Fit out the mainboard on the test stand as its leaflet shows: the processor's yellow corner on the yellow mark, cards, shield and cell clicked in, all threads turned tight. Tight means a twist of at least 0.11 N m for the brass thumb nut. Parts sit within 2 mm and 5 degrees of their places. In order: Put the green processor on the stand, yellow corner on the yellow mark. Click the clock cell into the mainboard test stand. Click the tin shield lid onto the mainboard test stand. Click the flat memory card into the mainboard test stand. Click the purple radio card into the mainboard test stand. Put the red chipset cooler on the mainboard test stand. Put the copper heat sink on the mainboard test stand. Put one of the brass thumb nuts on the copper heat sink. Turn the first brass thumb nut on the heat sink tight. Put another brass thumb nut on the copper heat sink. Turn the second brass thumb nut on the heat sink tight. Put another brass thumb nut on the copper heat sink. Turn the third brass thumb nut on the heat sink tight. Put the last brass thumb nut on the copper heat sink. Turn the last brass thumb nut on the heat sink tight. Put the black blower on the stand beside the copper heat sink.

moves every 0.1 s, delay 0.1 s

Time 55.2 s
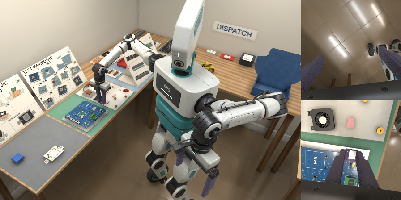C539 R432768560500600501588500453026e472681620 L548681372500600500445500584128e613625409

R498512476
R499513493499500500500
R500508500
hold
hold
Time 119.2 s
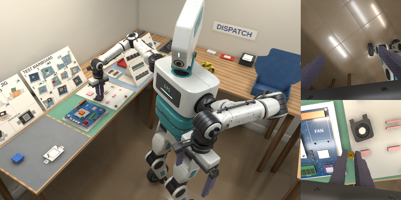C539 R426766574500600500564500577017e481679626 L548681372500600500445500584128e613625409

R466500472500461501500
R466500472500461501500
R466500472501460501500
R465501472500460501500e472504467
R468503475500463501500e476503468
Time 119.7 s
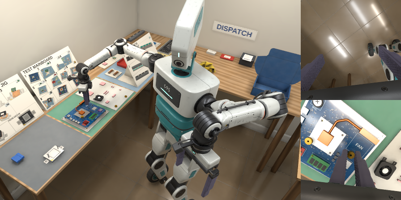C539 R405766558500600500486500599017e459684607 L548681372500600500445500584128e613625409

R480507484500477501500e486503479
R493511494500491501500
R499508500
hold
hold
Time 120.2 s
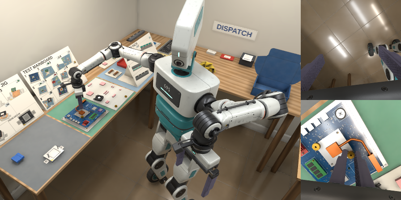C539 R399769554500600500465500594017e455685601 L548681372500600500445500584128e613625409

hold
R500501500
R500503500
R500504500500500501500
R500503500
R500503501
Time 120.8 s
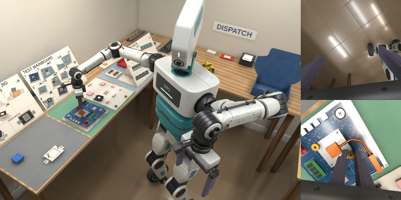C539 R399771554499600500465499594017e455685602 L548681372500600500445500584128e613625409

R500503501
R500502500
hold
hold
R500501500500524499500
R500501500500548499500
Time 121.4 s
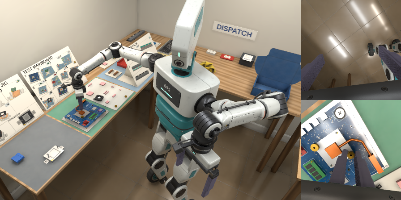C539 R399771554499600500470500595017e455686601 L549681372500600500445500584128e613625409

R500501500500555499500
R500501500500556500500
R500501500500556500500
R500501500499556500500e500497501
R500501500500556500500
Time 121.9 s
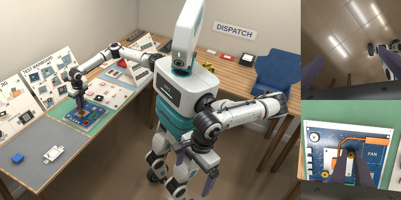C539 R399771554500600500568500573017e455686601 L549681372500600500445500584128e613625409

R500501500500556500500
R500501500500556500500
R500501500500556500500
R500501500500556500500
R500501500500556500500
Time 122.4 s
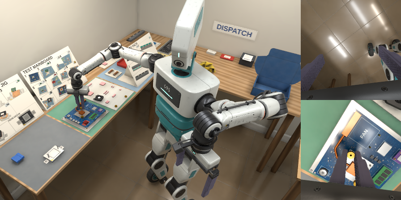C539 R399771554500600500597500475017e455686601 L549681372500600500445500584128e612625409

R500501500500556500500
R500501500500556500500e500498500
R500501500500556500500
R500501500500556500500
R500501500500556500500
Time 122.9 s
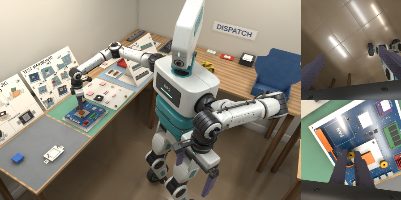C539 R399771554500600500524500403017e455686601 L549681372500600500445500584128e613625409

R500501500500556500500
R500501500501556500500
R500500500500557500500e499496500
R500500500500557500500
R500500500500556500500
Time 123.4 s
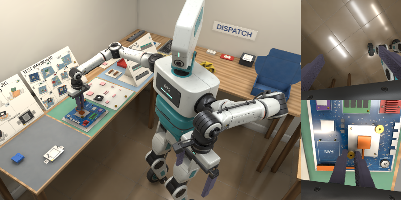C539 R399771554500600500425500433017e455685601 L549681371500600500445500584128e612626409

R500500500500555500500
R500500500500556500500
R500500500500556500500
R500500500500552500510
R500500500500533500506
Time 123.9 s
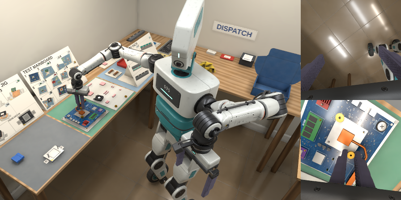C539 R399771554500600500403500523017e455686601 L548681372500600500445500584128e612625409

hold
hold
R500500500500500500500
hold
R500500500500496500500
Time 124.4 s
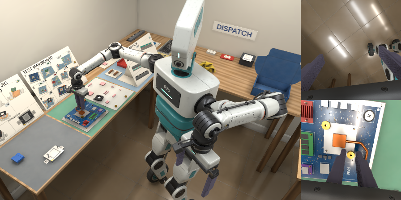C539 R399771554500600500413500550023e455686601 L548681372500600500445500584128e612625409

R500499500500476500500
R500499500500456500500
R500500500500447500500
R500500500500445500500e499497499
R500500500500444500500
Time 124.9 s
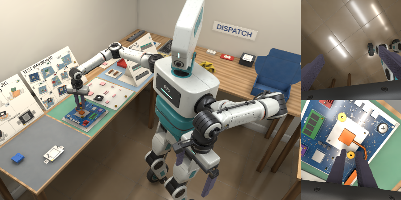C539 R400771554500600500401500486023e455686601 L548681372500600500445500584128e612625409

R500499500500445500500
R500500500500445500500
R500500500500445500500
R500500500500445500500
R500500500500445500500
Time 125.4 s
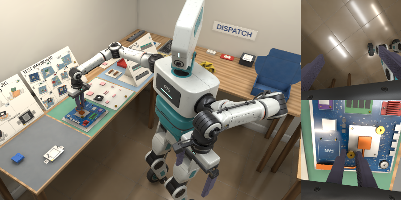C539 R399771554500600500464500407023e455686601 L548681372500600500445500584128e612625409

R500500500500445500500e499497499
R500500500500444500500
R500500500500444500500
R500501500500445500500
R500500500500445500500
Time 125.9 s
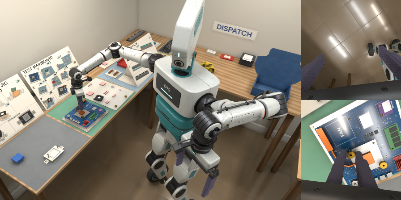C539 R400771554500600500555500417023e455686601 L548681372500600500445500584128e613625409

R500500500500445500500
R500500500500445499500
R500500500500445499500
R500500500500445500500e500496501
R500500500500445500500
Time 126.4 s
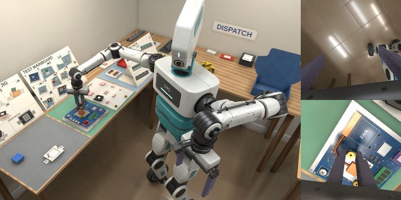C539 R400771554500600500598500518023e455686601 L548681372500600500445500584128e612625409

R500499500500445500500
R500500500500445500500
R500500500500445499500
R500500500500445499500
R500500500500445500500
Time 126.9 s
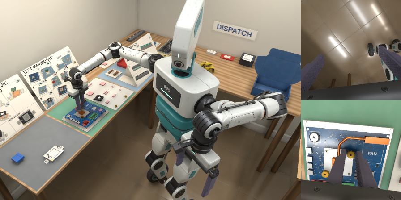C539 R400771554500600500533500594023e455686601 L548681372500600500445500584128e612626409

R500500500500449500500
R500500500500468500500
R500500500500489500500
hold
hold
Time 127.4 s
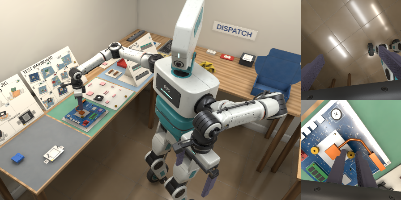C539 R400771554500600500474500596023e455686601 L548681372500600500445500584128e612626409

R500500500500500500477
hold
hold
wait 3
R500500500500513500500e500495500
R500500500500535500500
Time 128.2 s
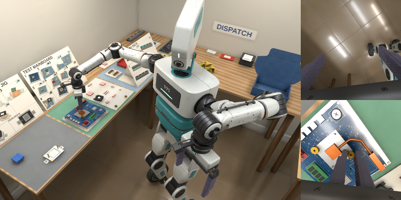C539 R400771554500600500476500597017e455685601 L548681372500600500445500584128e612625409

R500500500500550500500
R500500500500555500500
R500500500500556500500
R500500500500555500500
R500500500500555500500
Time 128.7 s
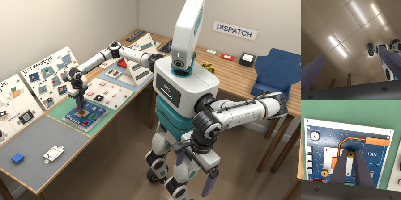C539 R400771554500600500566500575017e455686601 L548681372500600500445500584128e613625409

R500500500500555500500
R500500500500555500500
R500500500500556500500e499498499
R500500501500556500500
R500500500500555500500
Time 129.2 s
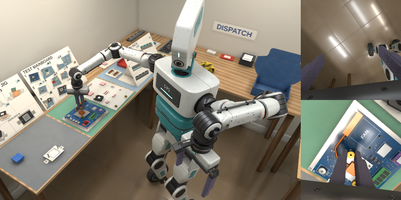C539 R399771554500600500598500479017e455686601 L548681372500600500445500584128e613625409

R500500500500555500500
R500500500500555500500
R500500500500555500500
R500500500500556500500
R500500500500556500500e499498499
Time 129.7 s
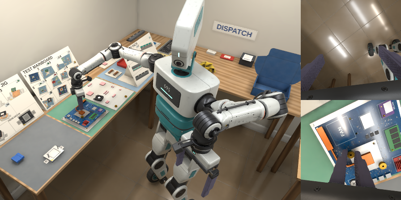C539 R399771554500600500540500408017e455686601 L548681372500600500445500584128e613625409

R501500500500555500500
R501500500500555500500
R501500500500555500500
R501500500500555499500
R500500500500556499500
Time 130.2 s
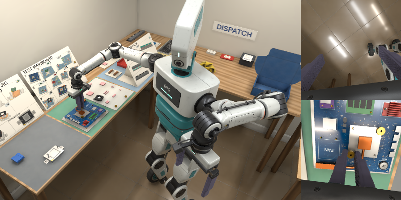C539 R399771554499600500439500421017e455686601 L548681372500600500445500584128e613625409

R500500500500556500500e499498499
R500500500500555500500
R500500500500555500500
R500500500500555500500
R500500500500543500510
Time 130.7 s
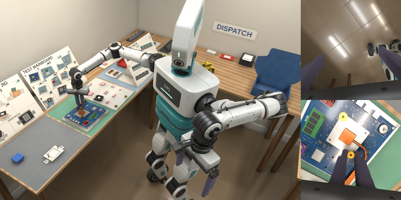C539 R399771554500600500403500525017e455686601 L548681372500600500445500584128e613625409

R500500500500520500506
R500500500500505500500
hold
hold
hold
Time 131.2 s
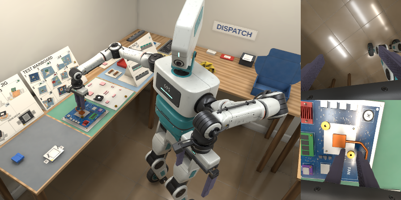C539 R399771554500600500414500551023e455686601 L548681372500600500445500584128e613625409

R500500500500487500500
R500501500500465500500
R500501500500450500500e499498499
R500500500500445500500
R500499500500445500500
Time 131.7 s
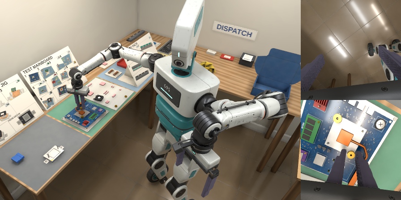C539 R399771554500600500400500498023e455686601 L548681372500600500445500584128e613625409

R500500500500445500500
R500500500500445500500
R500500500500445500500
R500500500500444500500
R500500500500444500500e499498499
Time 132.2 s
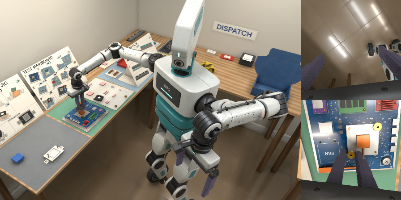C539 R400771554500600500453500412023e455687601 L548681372500600500445500584128e613625409

R500500500500445500500
R500500500500445500500
R500501500500445500500
R500500500499445500500
R500500500500445500500
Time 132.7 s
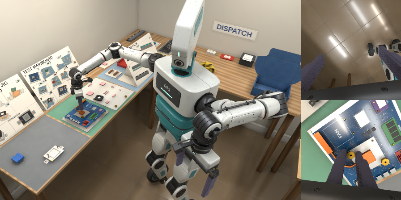C539 R399771554500600500554500416023e455686601 L548681372500600500445500584128e613625409

R500500500500445500500e499496500
R500500500500445500500
R500499500500445500500
R500500500500445499500
R500501500500445499500
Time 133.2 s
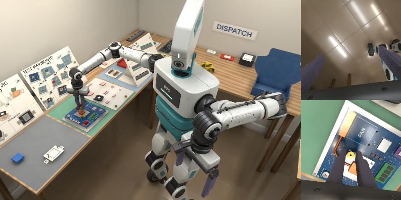C539 R400771554500600500600500495023e455686601 L548681371500600500445500584128e612626409

R500500500500445500500
R500500500500445500500
R500500500500445500500
R500500500500445500500
R500500500500445500500e500496500
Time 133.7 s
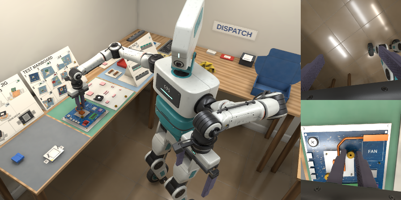C539 R400771554500600500544500590023e455686601 L548681372500600500445500584128e612626409

R500500500500445500500
R500500500500457500500
R500500500500479500500
hold
hold
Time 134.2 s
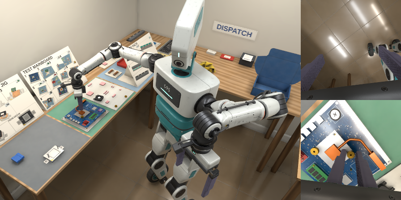C539 R400771554500600500475500597023e455685601 L548681372500600500445500584128e613625409

R500500500500501500477
hold
hold
hold
hold
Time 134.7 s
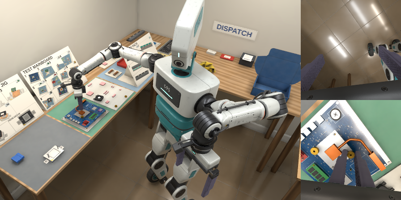C539 R400771554500600500476500597017e455685601 L548681372500600500445500584128e613625409

hold
R500500500500504500500
R500500500500523500500
R500500500500544500500
R500500500500553500500
R500500500500555500500
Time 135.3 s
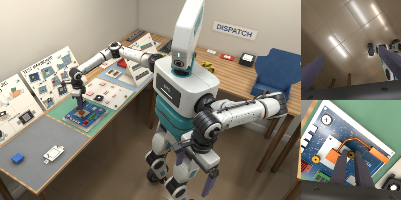C539 R400771554500600500521500598017e455686601 L548681372500600500445500584128e613625409

R500500500500556500500
R500500500500555500500
R500500500500555500500e499497499
R500500501500555500500
R500500501500555500500
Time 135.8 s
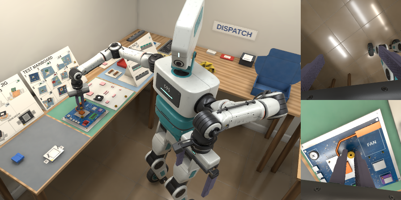C539 R399771554500600500595500530017e455686601 L548681372500600500445500584128e613625409

R500500501500556500500
R500500501500556500500
R500500501500555500500
R500500500500555500500
R500500501500555500500e499499499
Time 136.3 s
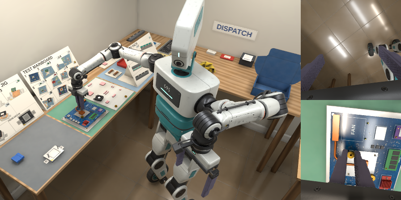C539 R399771554500600500573500432017e455686601 L548681371500600500445500584128e613625409

R500500500500555500500
R500500500500555500500
R500500500500555500500
R500500500500555500500
R500500500500556500500e499496500
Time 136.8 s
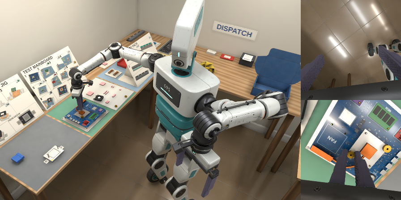C539 R399771554500600500476500403017e455686601 L548681372500600500445500584128e613625409

R500500500500556500500
R500500500500555500500
R500500500500555500500
R500500500500555500500
R500500500500555500500
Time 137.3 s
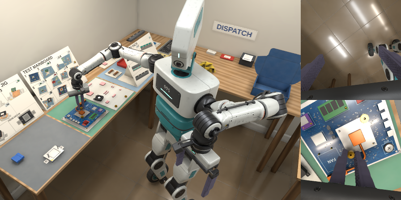C539 R399771554500600500404500473017e455686601 L548681372500600500445500584128e612626409

R500500500500555500500
R500500500500551500510
R500500500500532500507
R500500500500511500500
hold
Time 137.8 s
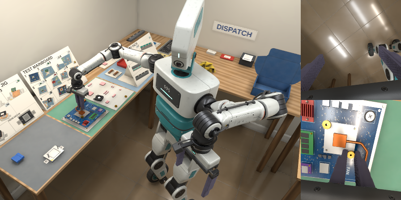C539 R399771554500600500414500551017e455686601 L548681372500600500445500584128e612626409

hold
hold
R500500500500496500500
R500500500500477500500
R500500500500456500500e499497499
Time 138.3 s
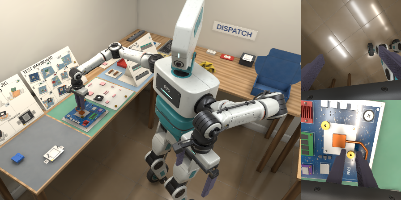C539 R399771554500600500411500545024e455687601 L548681372500600500445500584128e612626409

R500500500500447500500
R500500499500445500500
R501500500500444500500
R500500500500444500500
R500500500500445500500
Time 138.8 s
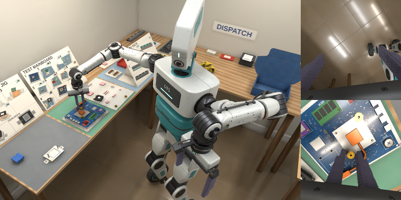C539 R400771554500600500415500447024e455686601 L548681372500600500445500584128e612625409

R500500500500445500500
R500500500500445500500
R500500500500445500500e499497499
R500500500500445500500
R500500500500445500500
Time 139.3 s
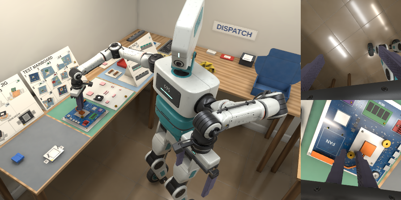C539 R400771554500600500504500400024e455686601 L548681372500600500445500584128e613625409

R500501501500445500500
R500500500500445500500
R500500500500445500500
R500500500500445500500
R500500500500445500500
